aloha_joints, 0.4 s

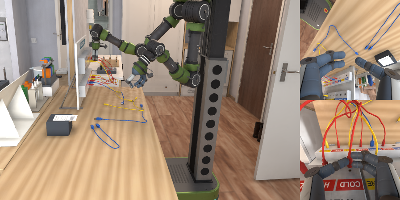R joints 1 35 83 -41 -105 -109, 672 -304 1048, 7 1 -100, -5 100 0, 3, tips 0 -10 127, 12 10 131, -12 10 131. L joints 34 -6 136 11 -88 -162, 424 366 1036, 21 -26 -94, 76 64 0, 21, tips 0 20 130, 12 -18 130, -12 -18 131. Torso joints 688. Base. Camera 529 1758 1429, -13 -94 -31, -99 12 5
[0.587, -0.099, 2.378, 0.187, -1.534, -2.835, 0.17, 0.000, 0.020, 0.130, 0.012, -0.018, 0.130, -0.012, -0.018, 0.131, 0.026, 0.615, 1.445, -0.716, -1.836, -1.896, 0.02, 0.000, -0.010, 0.127, 0.012, 0.010, 0.131, -0.012, 0.010, 0.131, 0.688, 0.000, 0.000, 0.000]

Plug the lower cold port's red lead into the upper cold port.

[0.586, -0.099, 2.377, 0.186, -1.533, -2.835, 0.17, 0.000, 0.020, 0.130, 0.012, -0.018, 0.130, -0.012, -0.018, 0.130, 0.026, 0.605, 1.461, -0.717, -1.843, -1.903, 0.00, 0.000, 0.001, 0.120, 0.012, -0.002, 0.123, -0.012, -0.002, 0.124, 0.688, 0.000, 0.000, 0.000]
